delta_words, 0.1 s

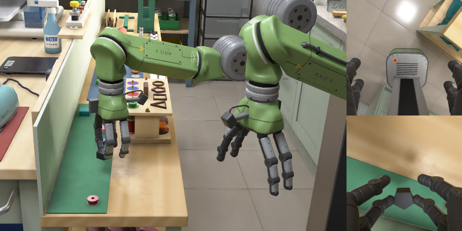R -128 567 1088, -1 100 0, 43 0 -90, 40, tips 18 -28 147, 18 28 147, -18 21 148, -18 -23 147. L 175 474 848, 0 100 0, -58 0 81, 126, tips 18 74 147, 18 -74 147, -18 -74 147, -18 74 147. Base. Camera 636, 2 40 92, 100 -4 0

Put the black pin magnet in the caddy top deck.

R right 25 up 34 away 34 cw 3 close 1t500500500i500500500m500486495r500515495 L right 1 tipaway 0 B500500500
